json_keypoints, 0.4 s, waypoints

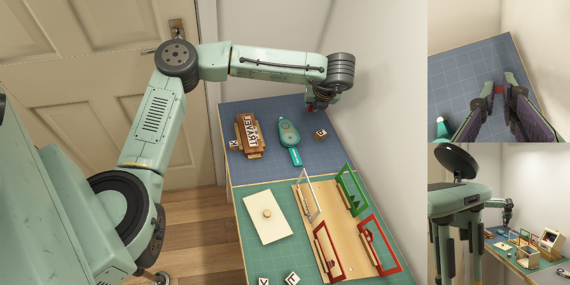R 865 41 50, 38 30 -87, 61 -79 0, 11. Camera 281 -219 635, 34 49 -80, 77 -64 -6
{"arm": {"points": [818.7, 5.5, 155.2, 855.3, 53.5, 50.4, 874.3, 29.0, 50.4]}}

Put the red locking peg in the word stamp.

{"arm": {"points": [814.4, 8.0, 202.2, 833.9, 63.3, 97.0, 852.0, 54.1, 97.5]}}
